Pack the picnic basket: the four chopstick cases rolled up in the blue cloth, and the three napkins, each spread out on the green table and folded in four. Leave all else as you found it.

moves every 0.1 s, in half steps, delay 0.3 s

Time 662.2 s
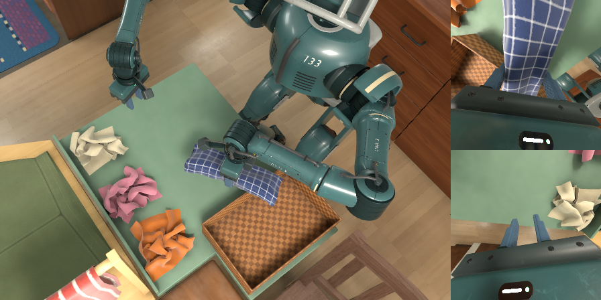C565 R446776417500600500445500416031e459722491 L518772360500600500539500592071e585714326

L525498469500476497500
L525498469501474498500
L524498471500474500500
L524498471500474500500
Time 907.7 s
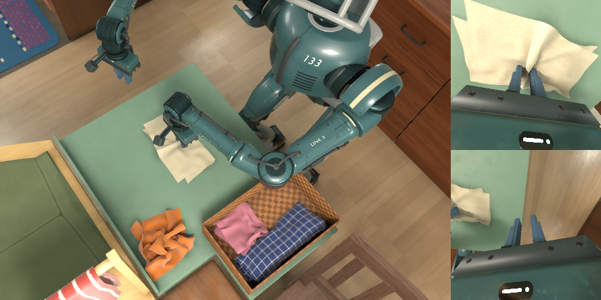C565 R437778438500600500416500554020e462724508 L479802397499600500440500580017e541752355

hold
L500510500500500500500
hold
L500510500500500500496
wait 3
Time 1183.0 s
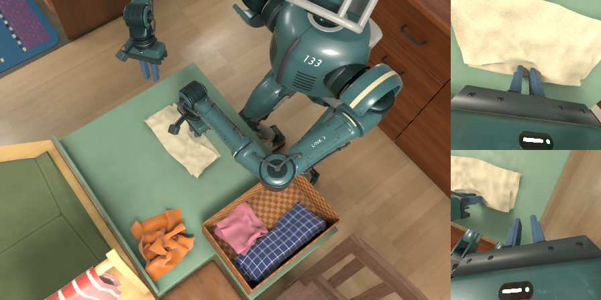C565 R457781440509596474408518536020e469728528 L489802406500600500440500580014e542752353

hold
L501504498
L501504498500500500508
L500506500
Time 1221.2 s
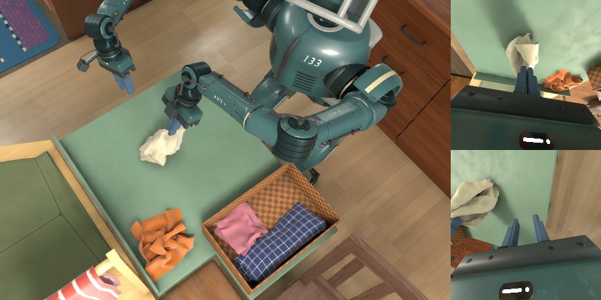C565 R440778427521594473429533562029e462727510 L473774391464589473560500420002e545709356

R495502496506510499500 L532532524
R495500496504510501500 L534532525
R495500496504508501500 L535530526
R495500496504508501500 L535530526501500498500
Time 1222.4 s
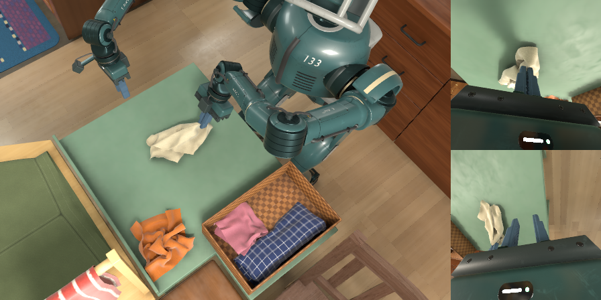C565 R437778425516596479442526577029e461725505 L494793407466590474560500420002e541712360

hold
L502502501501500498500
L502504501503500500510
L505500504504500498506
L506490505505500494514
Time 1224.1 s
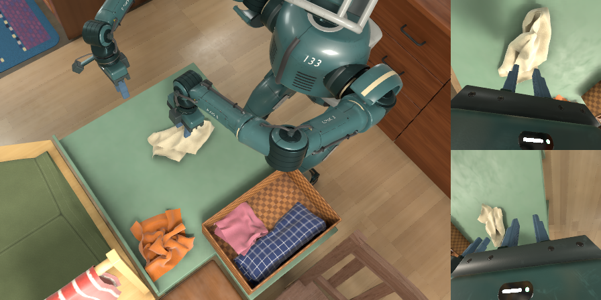C565 R437778425515597479442526577029e460725504 L479785397490599493560500420029e542719355

L456534472505500494500
L465534480502500497500
L477528488501500498500
L486518492
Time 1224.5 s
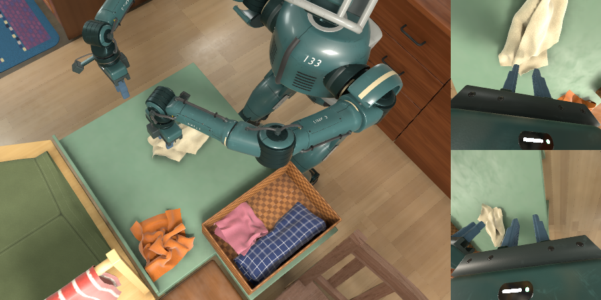C565 R437778425515597480442526577029e460725504 L467788390498600498560500420029e537727361

L494508495
hold
hold
hold
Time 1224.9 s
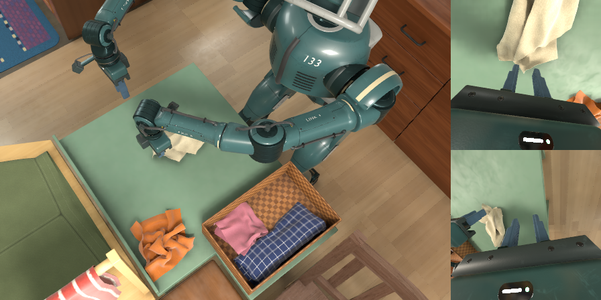C565 R437778425515597480442526577029e460725504 L462794386500600500560500420029e533733366

L498502499
L497508500
L497516500
L496522499
L494524498
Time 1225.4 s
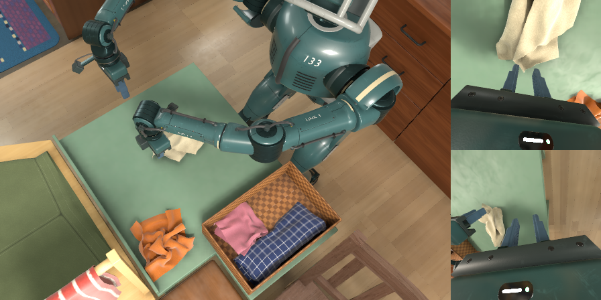C565 R437778425515597479442526577029e460725504 L461795386500600500560500420029e533733366

L496522499500498500500
L497518500e497506508
Re500498500 L497512498e497500508
L498504499500500500497
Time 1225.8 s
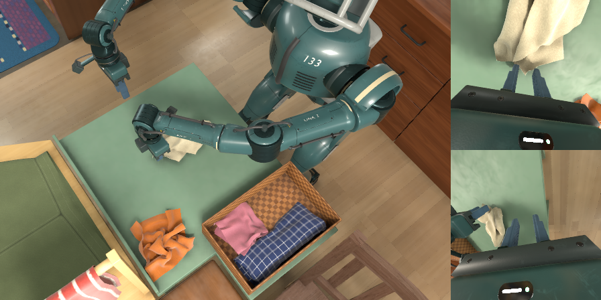C565 R437778425515597479442526577029e460725504 L460800386500600500560500420029e533736367

L500500500500500500496
hold
L500500500500500500503
hold
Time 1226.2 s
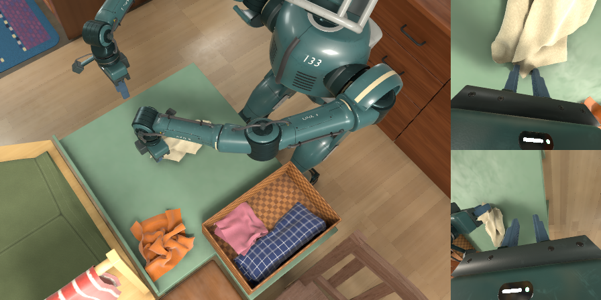C565 R437778425515597480442526577029e460724504 L460802386500600500560500420025e532737369

hold
L500500500500500500491
hold
hold
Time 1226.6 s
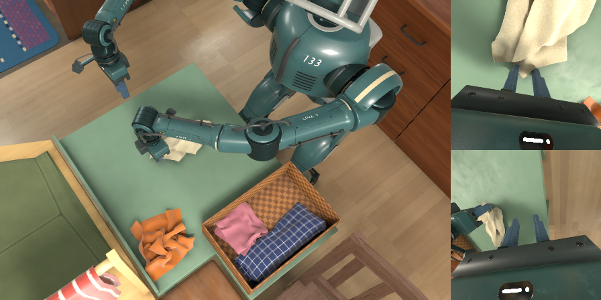C565 R437778425515597479442526577029e460724504 L460802386500600500561500420028e532737369

hold
L500500500500500500492
hold
hold
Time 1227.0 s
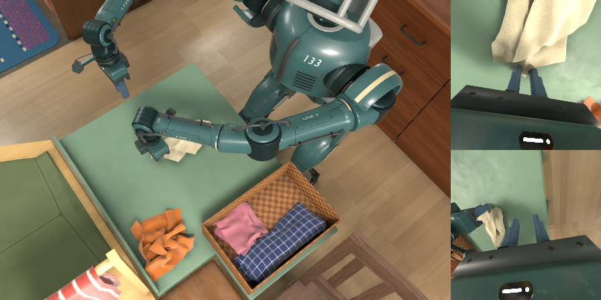C565 R437778425515597479442526577029e460724504 L460802386500600500561500420019e532737369

hold
L500500500500500500496
hold
L498500499
L498500499500500500497
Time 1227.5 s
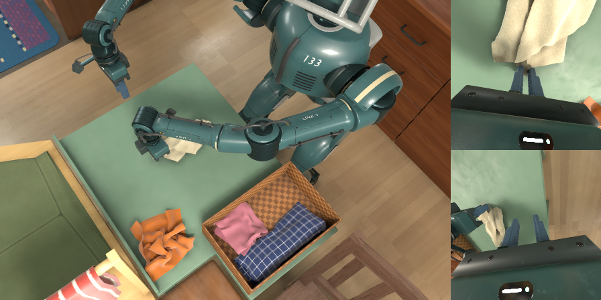C565 R437778425515597479442526577029e460724504 L460802386500600500561500420011e532737369

hold
L500500500500500500505
L500500500500500500495
hold
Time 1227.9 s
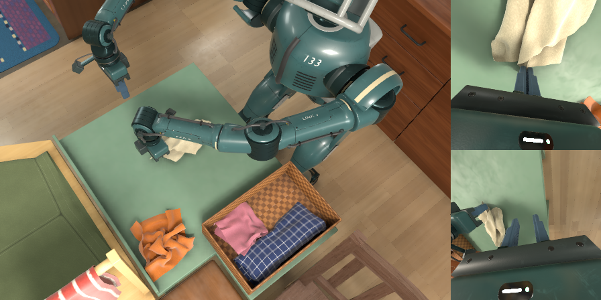C565 R437778425515597479442526577029e460724504 L459802385500600500561500420002e532737369

hold
hold
hold
hold
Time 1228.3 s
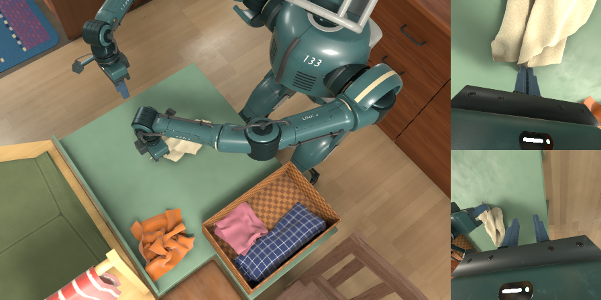C565 R437778425515597479442526577029e460724504 L460802385500600500561500420002e532737369

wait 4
L500496500
R500502500 L501490498502498501500
R501502498 L504480495503496502500
R502504497 L506474492505494504500
R505506494 L511468485505490504500
R506508492 L514466481508486503500
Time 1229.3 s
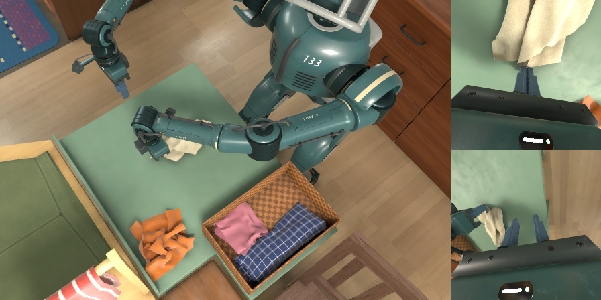C565 R437778425515597479442526577029e460724504 L460800385499600501561501421002e532737368

R508510489 L519470477506484502500
R511510485 L523478475504482501500
R512510484 L526482472504478501500
R513510482502498501500 L528484471504476501500e531480458
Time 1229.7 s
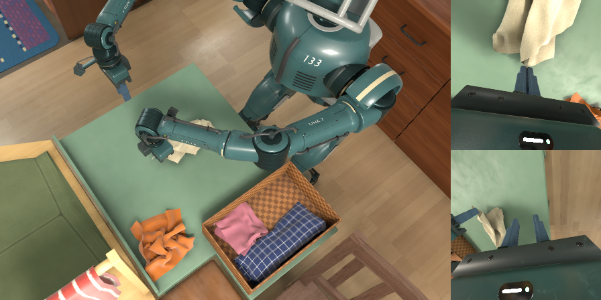C565 R438780424515597480442526577029e460725504 L462793382496600505568506427002e536733361

R514510481e499492484 L530486470506476499500
R514510481502500501500e499492484 L528486471506476499500
R515510479 L530488472506474499500
R517514477502500501500 L530490472504472498500
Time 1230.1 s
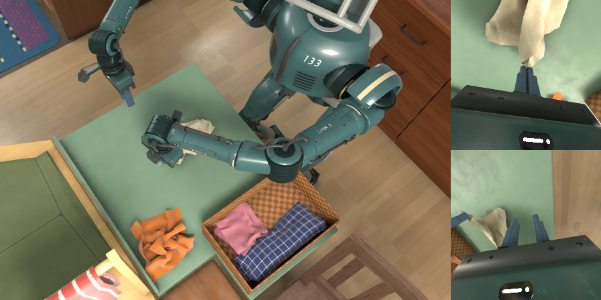C565 R441782420515597480441525577029e460725501 L468789376494600507578509439002e542729352

R518512476503500502500 L530492472504470498500
R519512474 L530492472504468498500
R517510477502500501500 L525494476504472498500
R514508481502500501500 L520496480504476498500
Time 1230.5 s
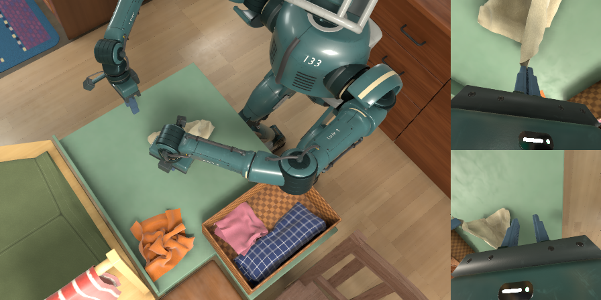C565 R444785416514597481441523578029e459724498 L475787370493599509589510456002e549726344

R509506487 L515496486504482498500
R506504492 L510498493503490500500
R504502495 L504500498500496500500
hold
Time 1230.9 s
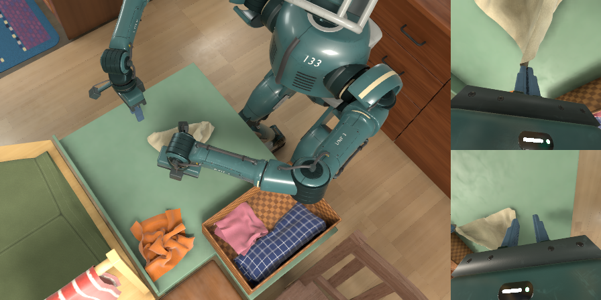C565 R447786411513598483441521578029e459724493 L480786365492599511596511475002e555725338

hold
hold
R501502498502500501500
R504504495503500502500
R507508490503500502500
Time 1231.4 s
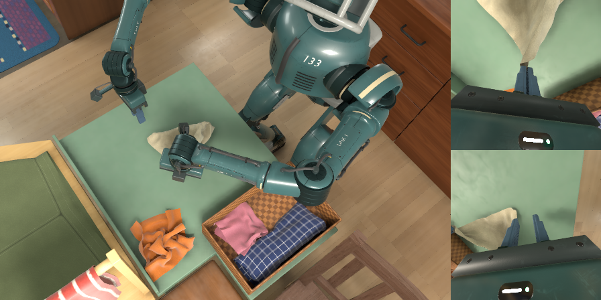C565 R448787410513598483441521578029e459725492 L481786365492599511597511478002e557725337

R511512485504500505500
R514516481506500505500
R515518479506500505500
R515518479508500506500
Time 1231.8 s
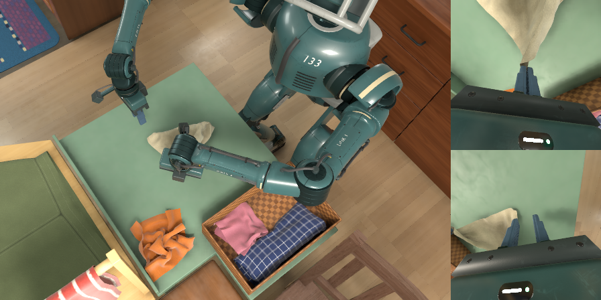C565 R449788409512598485441519578029e459724490 L481786365492599511597511478002e557725337

R517516480508500506503
R517514480506500505500
R513512482505500504500
R509510487505500504500
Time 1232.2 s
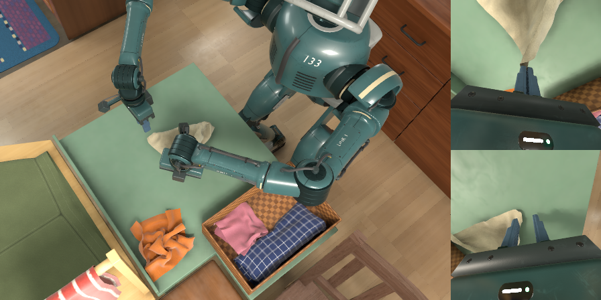C565 R452792405508599490440513579029e459724484 L481786365492599511597511478002e557725337

R505506494
R502502497
hold
hold
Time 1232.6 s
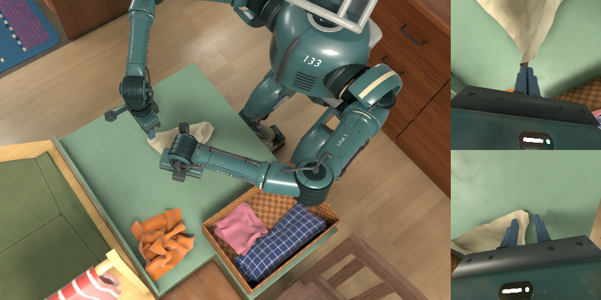C565 R455794401505600494440507580032e460724477 L481786365492599511597511478002e557725337

hold
R500502500
R500506500502500501500
R500514500505500504500
R501518498505500504500
R504520498505500504500
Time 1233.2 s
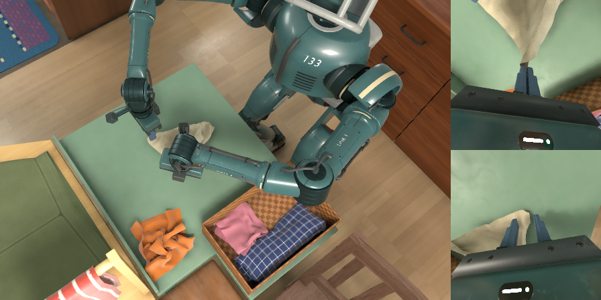C565 R455795401504600494440507580032e460724477 L481786365492599511597511478002e557725337

R503518500505500504500
R501514498505500504500
R500508497
R500504500
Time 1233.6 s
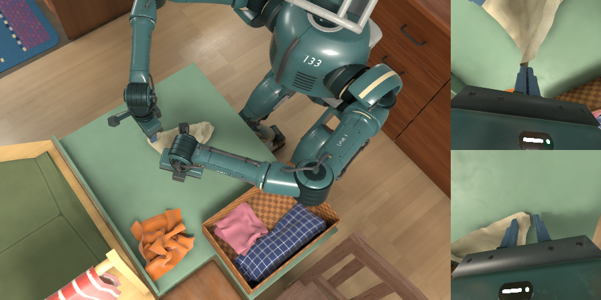C565 R456798400502600498440503580032e460725474 L481786365492599511597511478002e557725337

hold
R500500500
hold
hold
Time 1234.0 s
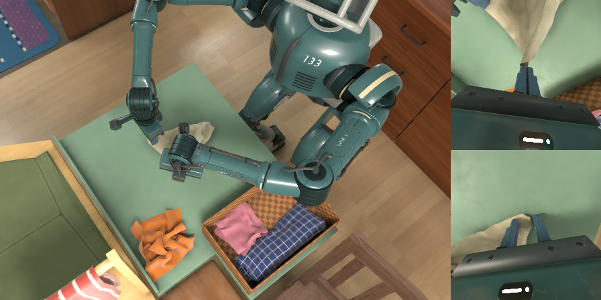C565 R456800400500600500440500580032e460726473 L481786365492599511597511478002e557725337

R500506500
R500510500
R500512500
R500512500
R500512500
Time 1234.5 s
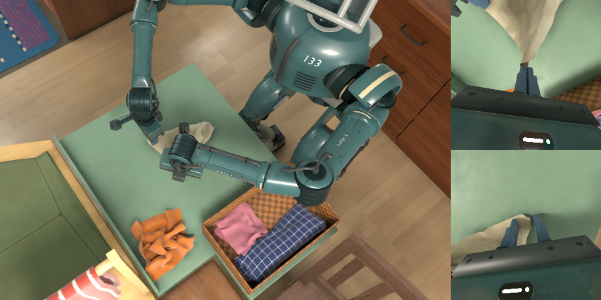C565 R456801400500600500440500580032e460726473 L481786365492599511597511478002e557725337

R500512500
hold
R502510501
R502510501502500501500
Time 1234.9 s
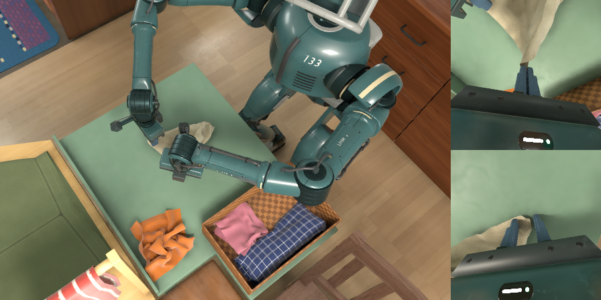C565 R456803400500600500440500580032e460727472 L481786365492599511597511478002e557725337

hold
hold
R500508500503500500494
hold
hold
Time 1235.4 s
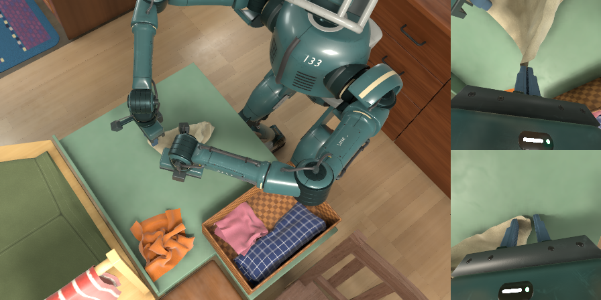C565 R456803400500600499440500580032e460727472 L481786365492599511597511478002e557725337

R499506504500500500500
R498506503500500500495
R499506502
hold
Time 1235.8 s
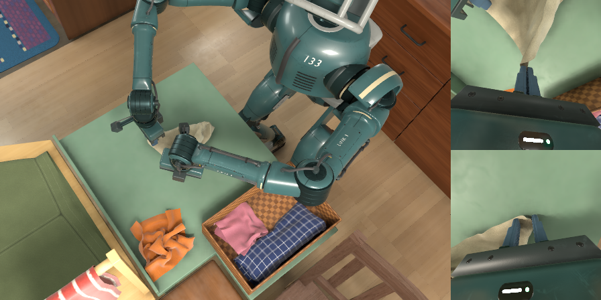C565 R456803400500600500440500580026e460727472 L481786365492599511597511478002e557725337

hold
R499506502502500501495
hold
hold
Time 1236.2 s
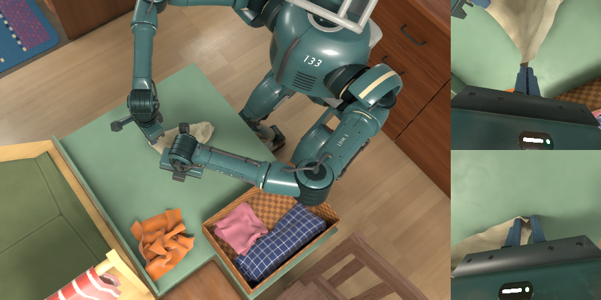C565 R456803400500600499440501580021e460727472 L481786365492599511597511478002e557725337

hold
hold
hold
hold
hold
hold
hold
hold
R499508502
hold
hold
R499506502
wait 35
R499506502500500500495
hold
hold
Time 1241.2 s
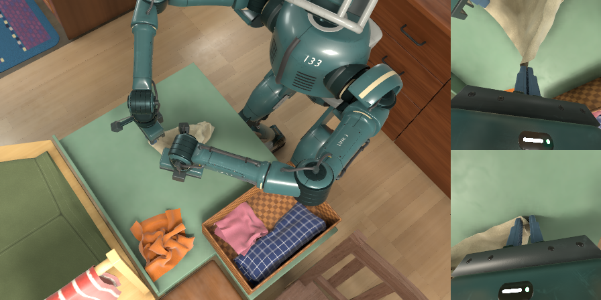C565 R456803400500600500440500580016e460727472 L481786365492599511597511478002e557725337

R499508504502500501497
hold
R498506503503500500504
hold
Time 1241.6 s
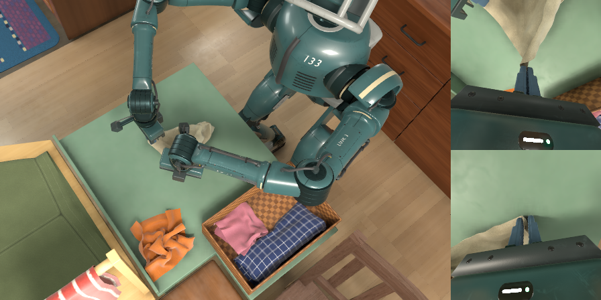C565 R456803400500600499440501580011e460727472 L481786365492599511597511478002e557725337

hold
R502506501500500500497
hold
hold
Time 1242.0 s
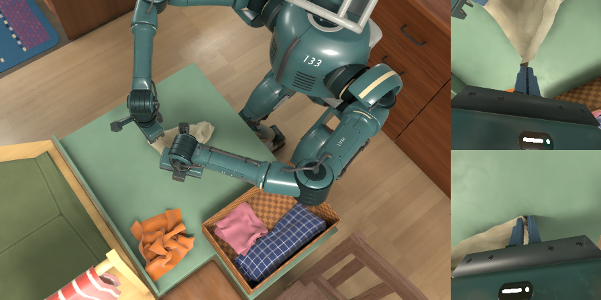C565 R456803400500600500440500580010e460727472 L481786365492599511597511478002e557725337

hold
R499508502502500501495
hold
R498506503
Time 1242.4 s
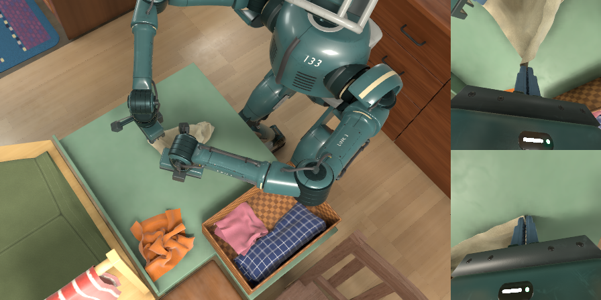C565 R456803400500600499440500580004e460727472 L481786365492599511597511478002e557725337

hold
hold
R499506502
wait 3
R499508502
hold
hold
R499502502501498498500 L498498499500498500500
R498494503500496497500 L500496497
R498480503498492499500 L501492498500494497500
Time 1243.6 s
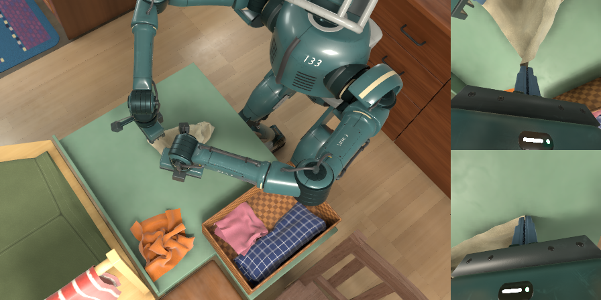C565 R456803400500600500440500580002e460727472 L481786365492599511597511478002e557725337

R499464502497488498500 L501486498500490497500e499484504
R499454502497482498500 L501482498498488496500
R498450503495480496500 L501480498498486496500
R498448503497476498500 L501476498500484497500
